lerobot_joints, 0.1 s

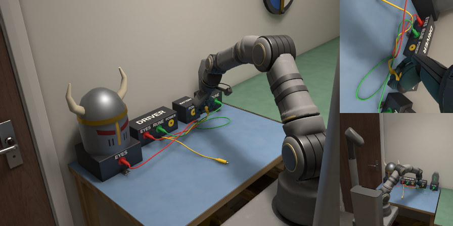R joints 31 39 10 78 7 40 -95, 570 -217 68, 13 -55 -83, 54 74 -41, 3, tips 17 27 91, 15 47 92, 6 37 53. Torso joints 540. Base. Camera -240 670 655, 68 -59 -44, -68 -73 -7
{"j1.pos": 30.7, "j2.pos": 39.1, "j3.pos": 9.6, "j4.pos": 78.4, "j5.pos": 6.5, "j6.pos": 40.1, "j7.pos": -95.4, "grip.pos": 4, "thumb_x.pos": 17.1, "thumb_y.pos": 26.9, "thumb_z.pos": 91.2, "index_x.pos": 15.4, "index_y.pos": 47.3, "index_z.pos": 92.0, "middle_x.pos": 5.5, "middle_y.pos": 37.4, "middle_z.pos": 53.1, "t1.pos": 539.6, "forward.pos": 0.0, "left.pos": 0.0, "turn_left.pos": 0.0}

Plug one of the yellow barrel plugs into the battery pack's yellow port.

{"j1.pos": 31.7, "j2.pos": 40.5, "j3.pos": 12.0, "j4.pos": 76.5, "j5.pos": 5.2, "j6.pos": 41.9, "j7.pos": -102.6, "grip.pos": 1, "thumb_x.pos": 19.1, "thumb_y.pos": 48.9, "thumb_z.pos": 76.2, "index_x.pos": 20.4, "index_y.pos": 27.2, "index_z.pos": 76.0, "middle_x.pos": 5.5, "middle_y.pos": 37.5, "middle_z.pos": 53.1, "t1.pos": 539.6, "forward.pos": 0.0, "left.pos": 0.0, "turn_left.pos": 0.0}
